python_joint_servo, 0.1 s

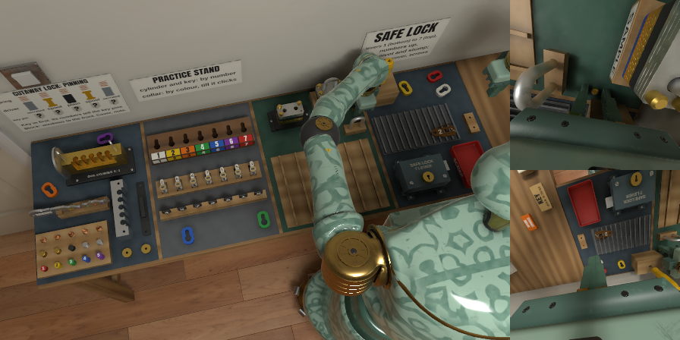R joints 110 58 -89 118 141 -120 102, 420 -261 248, 1 -1 -100, 1 100 -1, 0. L joints 84 0 -99 50 111 -89 -12, 564 8 12, 0 0 -100, 100 0 0, 24. Torso joints 322. Base. Camera -41 447 1258, 35 -7 -93, -21 -98 0
right.servo_j([1.916, 1.019, -1.553, 2.059, 2.464, -2.095, 1.773])
right.gripper.move(0.000)
left.servo_j([1.468, -0.009, -1.724, 0.871, 1.940, -1.548, -0.206])
left.gripper.move(0.024)
torso.move(0.322)
base.move(0.000, 0.000, 0.000)

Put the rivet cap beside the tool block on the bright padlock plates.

left.servo_j([1.469, -0.007, -1.724, 0.875, 1.941, -1.550, -0.204])
left.gripper.move(0.000)
